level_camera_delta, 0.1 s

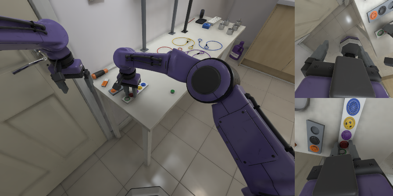R -82 502 454, 1 100 3, 96 0 -27, 31. L -277 387 375, 0 100 0, 100 0 7, 94. Camera 526, 0 77 64, 100 0 0

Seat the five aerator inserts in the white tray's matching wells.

R502488500500500500507 L500500500
